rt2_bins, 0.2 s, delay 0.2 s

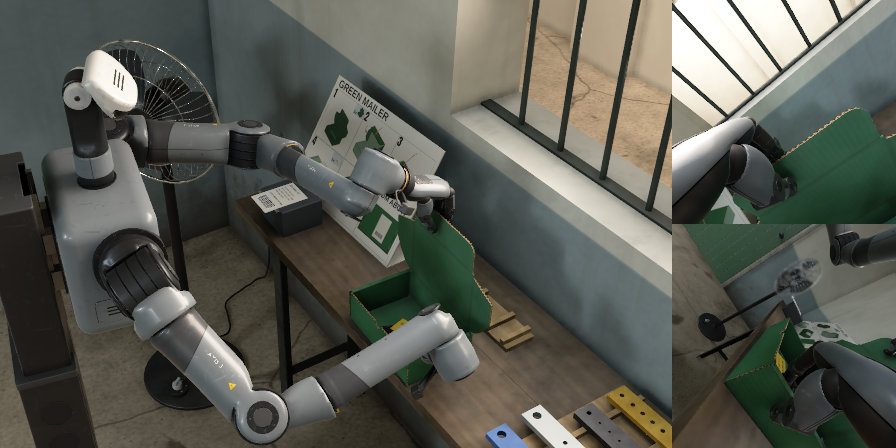R 602 -257 59, 37 30 -88, -21 95 24, 12, tips 17 33 124, 25 60 125, 6 62 125, -14 59 122. L 678 -106 255, 20 3 -98, -96 -18 -20, 5, tips 17 -35 124, 24 -56 125, 6 -57 125, -13 -54 121. Base. Camera -28 -1464 1414, 27 75 -61, 94 -35 -1

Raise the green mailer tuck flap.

0 128 128 128 128 128 128 255 128 132 127 128 127 127 128 126 128 128 128 128 141 130 127 130 111 128 255 130 112 121 128 136 124 128 131 126 128 130 127 128 128 128
